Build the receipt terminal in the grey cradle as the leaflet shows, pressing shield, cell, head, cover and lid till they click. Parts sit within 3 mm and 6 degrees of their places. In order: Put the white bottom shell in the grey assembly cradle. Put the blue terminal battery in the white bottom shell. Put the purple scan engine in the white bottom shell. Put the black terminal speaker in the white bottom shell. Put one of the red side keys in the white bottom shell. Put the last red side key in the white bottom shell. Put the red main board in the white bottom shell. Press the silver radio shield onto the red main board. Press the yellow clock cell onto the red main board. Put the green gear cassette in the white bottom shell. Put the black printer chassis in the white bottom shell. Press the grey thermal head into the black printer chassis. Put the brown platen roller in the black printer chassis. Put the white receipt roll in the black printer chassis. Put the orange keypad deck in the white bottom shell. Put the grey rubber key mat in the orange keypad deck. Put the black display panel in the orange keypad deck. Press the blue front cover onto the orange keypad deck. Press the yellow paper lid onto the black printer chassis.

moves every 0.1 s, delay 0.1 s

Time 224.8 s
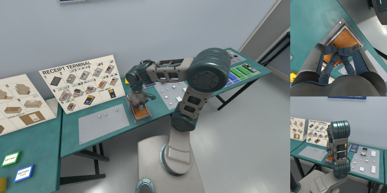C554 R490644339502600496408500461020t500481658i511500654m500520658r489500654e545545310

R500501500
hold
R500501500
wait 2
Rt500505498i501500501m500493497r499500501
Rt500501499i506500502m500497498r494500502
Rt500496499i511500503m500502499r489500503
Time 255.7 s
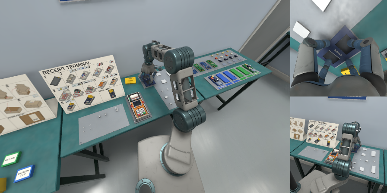C554 R506650412498600507408501462076t500453658i548500657m500547657r453500658e534562346

Rt500505500m500495500r505500500
Rt500505500i496500500m500495500r505500500
Rt500501500i498500501m500494500r505500500
Rr504500500
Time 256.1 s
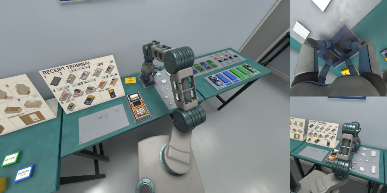C554 R506650412498600507408501462068t500456658i539500657m500543658r459500658e534561346

Rt500502500i499500500m500498500r501500500
Rt500507498i493500498m500493498r506500498
Rt500511497i488500496m500487496r512500496
Rt500513496i486500495m500483495r514500495
Rm500483495
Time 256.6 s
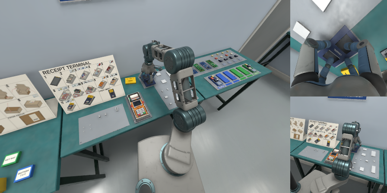C554 R506650412498600507408501462067t500457658i533500656m500542658r467500656e535561346

Ri495500498
Ri499500500r501500500
hold
hold
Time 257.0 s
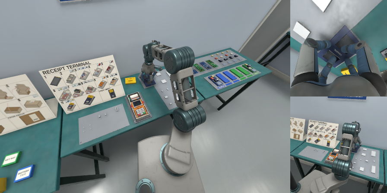C554 R506650412498600507408501462067t500457657i524500653m500542658r476500653e535562346

R500492500
R499482498
R498473492
R496472482499500500500
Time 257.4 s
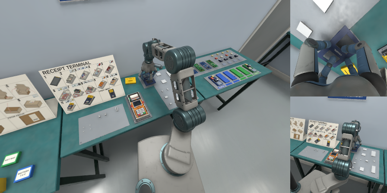C554 R505645412498600507408501462067t500457657i524500653m500543658r475500653e535560344

R493480467498500500500
R490490454497500499500
R488496448497500499500
R488499447497500499500
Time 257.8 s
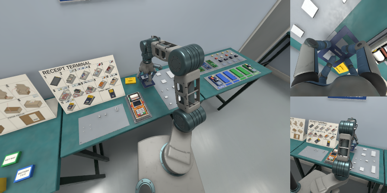C554 R502637396499600504408501461067t500457657i524500653m500543658r475500653e537554335

R489500446497500499500
R488500446497500499500
R488500446497500499500
R488500446496500499500
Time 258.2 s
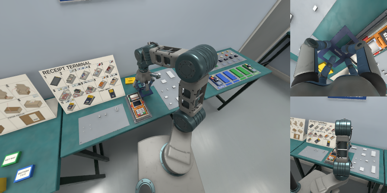C554 R497637373500600501408501461067t500457657i524500653m500543658r475500653e540548322

R488500446
R488500447497500500500
R489501450496500499500
R490502456
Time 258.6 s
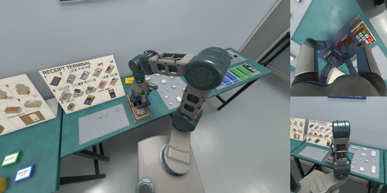C554 R492637350501600498408500462067t500457657i524500653m500543658r475500653e544546312

R493505470
R497507483498500500500
R499506493
R499502498
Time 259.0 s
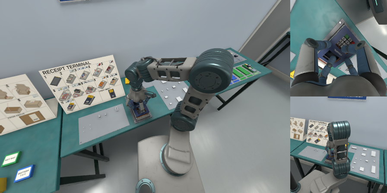C554 R490640339502600496408500462067t500457657i524500653m500543658r475500653e546545309

R499500499
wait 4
R501501501
R501502502
R501504502
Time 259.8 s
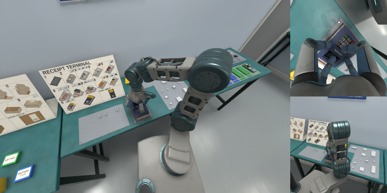C554 R490640339502600495408500462067t500457657i524500653m500543658r475500653e545545309

R500504501
R500504500
R500504500
R500504500
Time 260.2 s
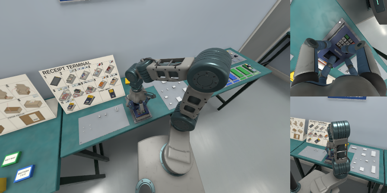C554 R490641339502600495408500462067t500457657i524500653m500543658r475500653e545545310

hold
hold
R500503500
R500505500
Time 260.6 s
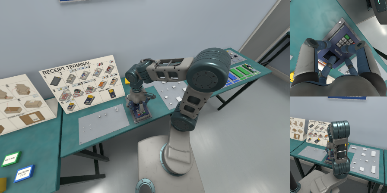C554 R490642339502600495408500462067t500457657i524500653m500543658r475500653e544545310

R500507500
R500508500
hold
hold
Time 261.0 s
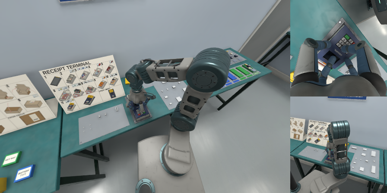C554 R490643340501600495408500461067t500457657i524500653m500543657r475500653e544545310

R500507501
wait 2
R500503501
R500499501
Rt500508499i505500502m500487497r495500502
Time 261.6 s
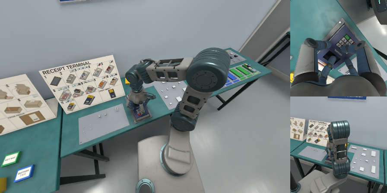C554 R490643339502600495408500461067t500457657i524500653m500543657r475500653e544545310

R500499500t500501500i515500504m500496499r485500504
Rt500496500i521500504m500503500r479500504
Rt500495501i518500503m500504500
Rt500496500i511500501r490500501
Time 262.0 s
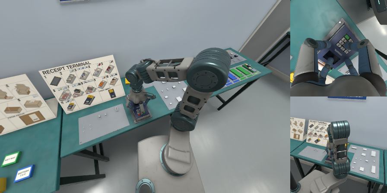C554 R490643339502600495408500462070t500456657i540500657m500544657r460500657e544545310

hold
Rm500501500
hold
hold
R500492503
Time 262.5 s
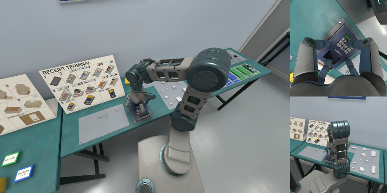C554 R490643339502600495408500462075t500453657i547500658m500547658r453500657e544545310

R499486508
R497488523501502500500
R494493538502505500500e489503515
R492497547503506500500
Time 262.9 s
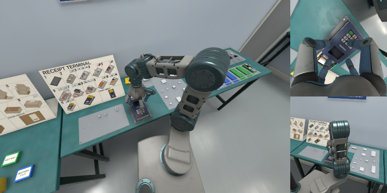C554 R489638346502600496407500464075t500453657i547500658m500547658r453500657e544546311

R493499550504506501500
R491500553504506501500
R492501553503506501500
R493501553504506501500
